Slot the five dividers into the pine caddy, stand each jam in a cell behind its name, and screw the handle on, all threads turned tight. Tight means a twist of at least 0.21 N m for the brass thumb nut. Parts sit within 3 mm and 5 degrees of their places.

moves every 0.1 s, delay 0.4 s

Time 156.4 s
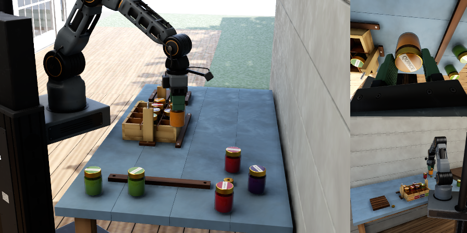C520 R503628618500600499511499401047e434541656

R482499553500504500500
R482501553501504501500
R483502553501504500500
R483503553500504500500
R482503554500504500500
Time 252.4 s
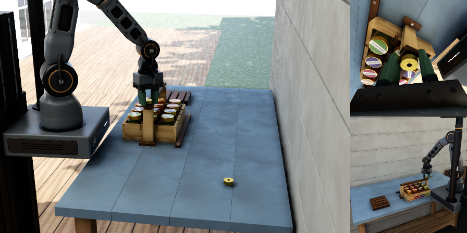C520 R479641652500600500426500432037e421533632

R500500500500442500500
R500500500500442500500
R500500500500442500500
R500500500500442500500
R500500499500442500500
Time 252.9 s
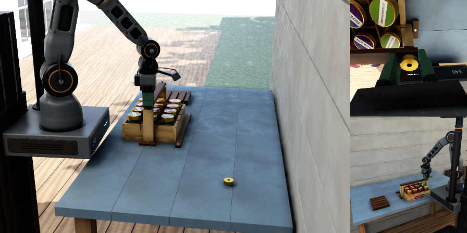C520 R479641652500600500522500402037e421533632

R500500500500442500500
R500500500500442500500
R500500500500442500500
R500499500500442500500
R500499500500442500500
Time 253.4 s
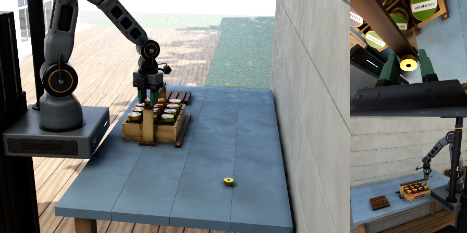C520 R479641652500600500595500470037e421533632

R500500500500442500500
R500500500500442500500
R500500500500442500500
R500500500501442500500
R500500500500445500500
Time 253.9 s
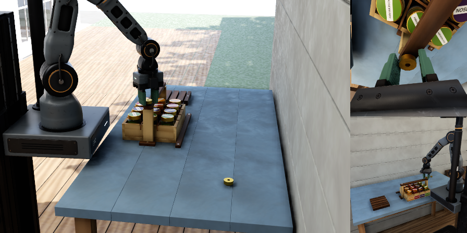C520 R479641652500600500574500567037e421533632

R500500499500465500500
hold
hold
R500500500500500500486
hold
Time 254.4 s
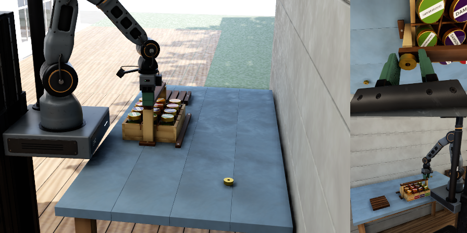C520 R479641652500600500491500600037e421533632

hold
hold
hold
hold
R500500501500500500493
hold
